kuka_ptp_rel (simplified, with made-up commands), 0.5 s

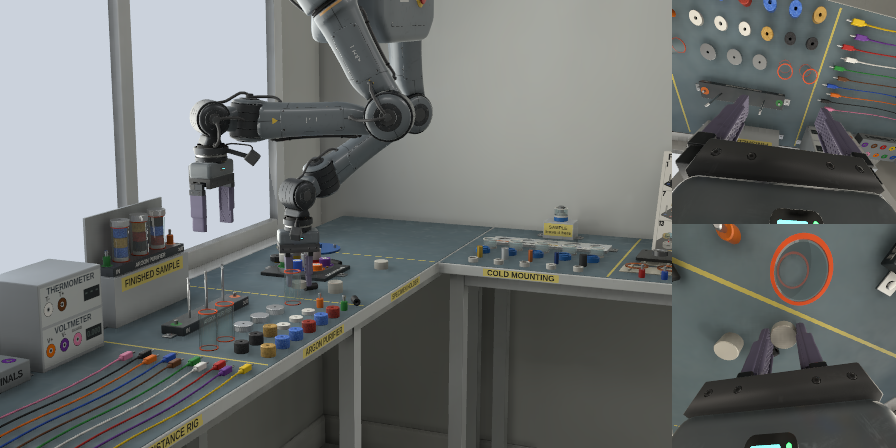R joints -5 13 -56 80 -8 -67 120, 200 -28 35, 0 0 -100, 83 56 0, 34. L joints -34 -8 16 130 29 -95 -46, 200 350 247, 0 0 -100, 0 100 0, 94. Torso joints 709. Base. Camera -930 2206 662, 41 -89 -19, -91 -42 -1

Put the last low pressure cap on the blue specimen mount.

R: PTP_REL {A1 2.03, A2 9.58, A3 10.71, A4 7.68, A5 -27.16, A6 1.05, A7 -13.40}
R: GRIP(0.0)
L: PTP_REL {A1 0.00, A2 0.06, A3 0.04, A4 0.08, A5 0.00, A6 -0.11, A7 0.00}
